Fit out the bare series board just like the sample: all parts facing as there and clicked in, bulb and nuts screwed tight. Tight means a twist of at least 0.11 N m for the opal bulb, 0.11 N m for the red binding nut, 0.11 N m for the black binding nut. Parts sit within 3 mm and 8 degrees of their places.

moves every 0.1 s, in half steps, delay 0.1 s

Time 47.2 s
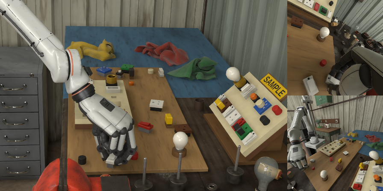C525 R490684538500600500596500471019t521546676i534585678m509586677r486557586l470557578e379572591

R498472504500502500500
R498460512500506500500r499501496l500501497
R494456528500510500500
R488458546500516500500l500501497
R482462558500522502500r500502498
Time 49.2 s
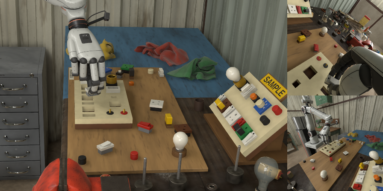C525 R467665615502600499538498408019t521546676i534585678m509586677r486560580l469559572e357566608

R468522594502528506500
R476526580502524504500
R482528562504518504500
R488522540504512504500
R492514520
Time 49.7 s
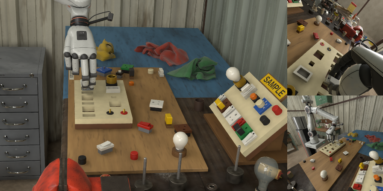C525 R461670637501600499517499401019t521546676i534585678m509586677r486560580l469559572e368568617

R496504506
hold
hold
hold
hold
R500500498
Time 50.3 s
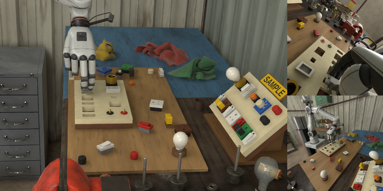C525 R460672638500600500515500401019t521546676i534585678m509586677r486560580l469559572e370568618

R500500496
hold
hold
hold
R500500498496506498500
R500502500494510498500
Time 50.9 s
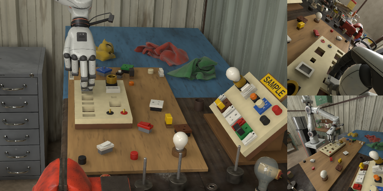C525 R460672638500600500515500401019t521546676i534585678m509586677r486560580l469559572e370568618

R502506500494508498500
R500508498
R500508498498502500500
R500506498500502500500
R500506500
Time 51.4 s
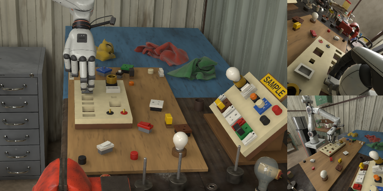C525 R461673638501600496510496401019t521546676i534585678m509586677r486560580l469559572e373569620

R500506498
R500508498
R500508498
hold
hold
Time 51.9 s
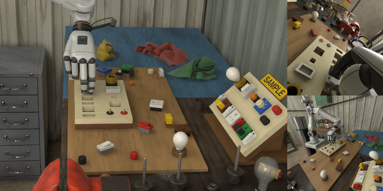C525 R461675638501600496509496400019t521545676i534585678m509586677r486560580l469559572e374570621

Rt502513497i499493498m499494498r500501500
Rt501504499i500498499m500498499
Rt500499500i500501500m500501500r500499500
Rt500499500i500501500r500499500
Rt500499500i500502500m500502500
Rt500498500i500503500m500503500
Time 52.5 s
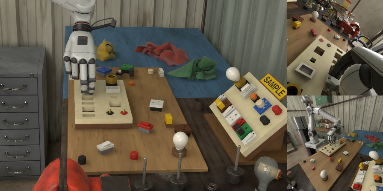C525 R461676638501600496509496401022t521543677i534586678m509588677r486560580l469559572e374570621

R498500500t500495500i500507500m500506500r500500502l500499502
Rt501493500i500508500m500506500r500497504
Rt501496500r500498508l501497507
Rt500499500l501498505
Rt500501500r500500504l502497505
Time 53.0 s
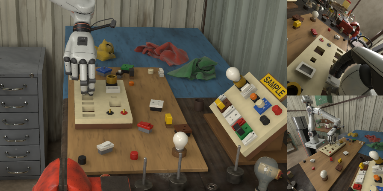C525 R461676638501600496509496401037t521537677i534595678m509595677r486557586l469557577e374570621

Rr500500503l501498504
R498496498r500500503
R498488498r500500503l500500502
R498482498500500498500r500500503l500501502
R496478502504500492500
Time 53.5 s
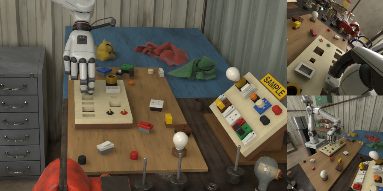C525 R461674638501600496509496400036t521538677i534595678m509595677r486557591l470554582e373570621

R494476504508500486500l500501502
R494476504508500484500
R494480502506500486500
R496488500504500494500
hold
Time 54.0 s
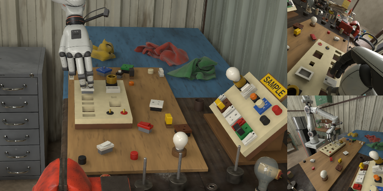C525 R460669639513599502509501400036t521538677i534595678m509595677r486557593l470556585e366567616

R500500498500500500500
hold
hold
Rt500503500i500496500m500498501
Rt500505500i500494500m500496501
Rt500505500i500494500m500495500
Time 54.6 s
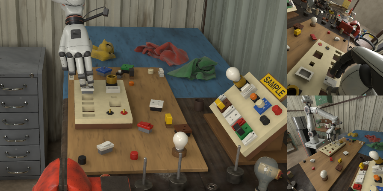C525 R460669639513599502509501400035t521538677i534594678m509594678r486557593l470556585e365567616

Rt500504500i500494500m500494500
Rt500504500i500494500m500494500
Rt500504500i500494500m500495500
Rt500504500i500494500m500494500
Rt500504500i500494500m500494500
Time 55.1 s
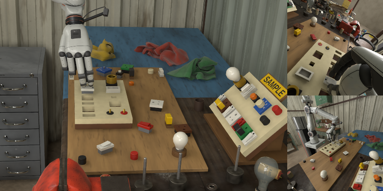C525 R460669639513599502509501400018t522546677i534584678m509585678r486557593l470556585e365567616

Rt500504500i500493500m500494500
Rt500505500i500493500m500494500
Rt499505500m500494499
Rt499505500
Rt500505500
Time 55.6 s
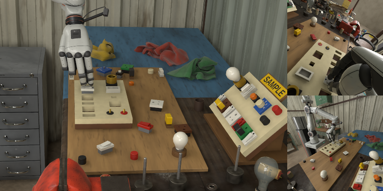C525 R460669639513599502509501400001t522553677i534574679m509576678r486557593l470556585e365567616

Rt500505500m500499500
R500500498t500502499i499499499
R500502498t501506498i499496498m499496499r500500498l501500498
R500504500t501512495i498494497m499493497r500500496l501500496
R498510500t502517494i498492497m499492496r500500496
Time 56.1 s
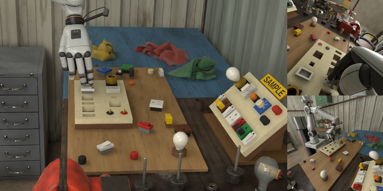C525 R460669639513599502509501400000t521558676i533572678m509573678r486557593l470556584e365567616

R498516498r500500496l501501496
R498522498t502515495r499500496l501501496
R498524498r499500496
R498526498r500501496l500501497
R498532498r500501496l500501497
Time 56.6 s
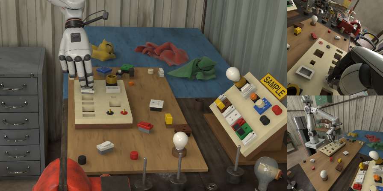C525 R460672639514599502509501400000t521559676i533570677m509571676r486557586l470557578e366567616

R498532500r500501496l500501497
Rr499501497l500501497
R500526502r499502498l500501498
Rl500501498
R500522502i499496498l500501499
R502502500t502506497i500502500m500501499r500500502l501499502
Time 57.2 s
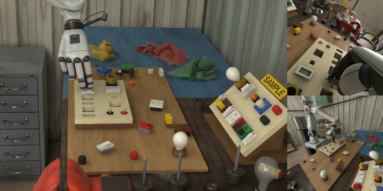C525 R460673639515599502509500400000t521559676i533570677m509571677r486559580l469559573e366568616

R506480496502502504500t501491500i502515502m500514501r500499505l501499505
R522464480502510504500t500479501i503523502m500522502r500498511l502496508
R540458462502516504500t500479502i500517501m500519502l501497509
R558468444502522506500i499511500m500511501r500499506
R572476432502526506500r500500503
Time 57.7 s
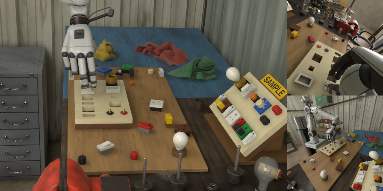C525 R464667635512599502503502400028t521542676i535591679m509592678r486557590l470555581e368568616

R580484426502528506500r500500502l500500502
R582488426502528504500
R582490426500530504500
R578494430498528504500
R574498432498526502500
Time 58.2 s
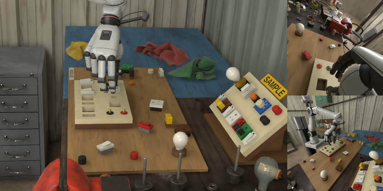C525 R485662616506600502476503403036t522538677i534595678m509595679r486557594l470555585e389574618

R570500434500524502500
R562500440500522502500
R556502444498520502500
R550504450498518502500
R546508456498516500500
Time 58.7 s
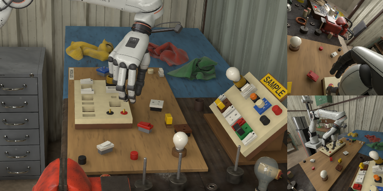C525 R504663598502600501454502411036t522538677i534595678m509595679r486557594l470555585e411589615

R538512466500512500500
R528512476500510500500
R516506486
hold
hold
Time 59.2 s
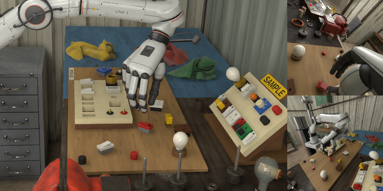C525 R513666590500600501444501417036t522538677i534595678m509595679r486557594l470555585e424602612

hold
hold
hold
hold
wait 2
R498520502500496500500
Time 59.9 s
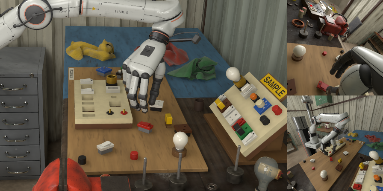C525 R513665590500600501445501417036t522538677i534595678m509595679r486557594l470555585e424602612

R498542502500494500500
R498552502500494500500
R498548502500494500500
R498542502
R500534500500498498500
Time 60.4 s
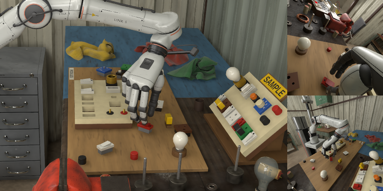C525 R513677590500600500449500414036t522538677i534595678m509595679r486557594l470555585e423601613

R498526500
R496522500
R496512502
R498502500
hold
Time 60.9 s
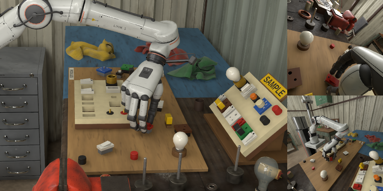C525 R513683591500600500449501414036t522538677i534595678m509595679r486557594l470555585e424602613

hold
Rt500506500i500493500m500494500
hold
Rt500505500i500493500m500493500
Rt500505500i500493499m500493499
Ri500493499m500494499
